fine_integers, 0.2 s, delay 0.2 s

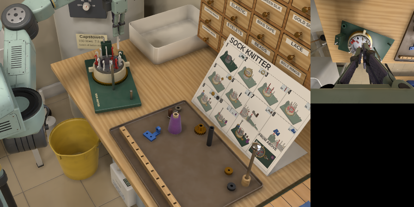R 668 361 226, 0 -1 -100, 9 -100 1, 3. Base. Camera 195 -811 1016, 35 64 -68, 88 -47 2
66772,36058,22606,31317,1396,-83,319,0,0,0

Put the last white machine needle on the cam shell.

67162,38178,17553,31127,4403,-4,1,3,2,0
